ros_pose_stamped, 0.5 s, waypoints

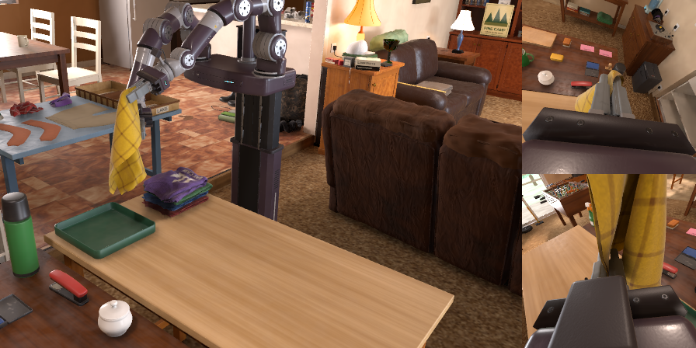R 641 106 1172, 58 78 -24, 80 -60 -1, 7. L 667 96 1295, 89 -15 -42, -11 -99 12, 7. Base. Camera 1645 1269 1711, -75 -52 -40, -58 81 5
right_pose: {position: {x: 0.6409, y: 0.1062, z: 1.1718}, orientation: {x: -0.706, y: -0.347, z: -0.550, w: 0.279}}
right_gripper: {position: 0.0065}
left_pose: {position: {x: 0.6666, y: 0.0958, z: 1.2952}, orientation: {x: 0.843, y: -0.012, z: 0.532, w: 0.081}}
left_gripper: {position: 0.0068}
base: {forward: 0.0000, left: 0.0000, turn_left: 0.000}

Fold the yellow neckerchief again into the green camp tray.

right_pose: {position: {x: 0.6387, y: 0.0958, z: 1.1755}, orientation: {x: -0.699, y: -0.366, z: -0.563, w: 0.244}}
right_gripper: {position: 0.0042}
left_pose: {position: {x: 0.6637, y: 0.0933, z: 1.2971}, orientation: {x: 0.842, y: 0.024, z: 0.528, w: 0.109}}
left_gripper: {position: 0.0067}
base: {forward: 0.0000, left: -0.0001, turn_left: 0.000}
